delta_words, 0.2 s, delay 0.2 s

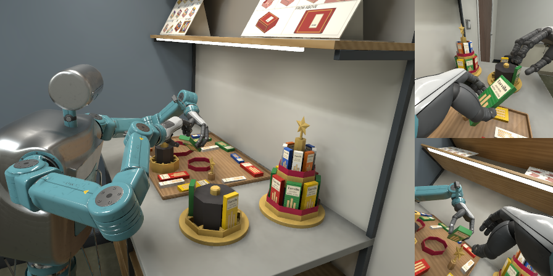R -82 338 991, 31 71 64, 54 -68 49, 36, tips 15 21 124, 21 72 125, 4 72 125. L -49 395 1107, -30 77 -57, -88 0 47, 40, tips 15 -19 124, 21 -74 125, 4 -74 125. Base. Camera 568, 1 32 95, 100 -3 0

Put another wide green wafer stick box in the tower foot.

R left 5 up 1 away 43 tipnear 1 ccw 8 tipright 12 close 1t500499500i500501500m500500500 L right 0 close 15t500489498i500507499m500504499 B500500500
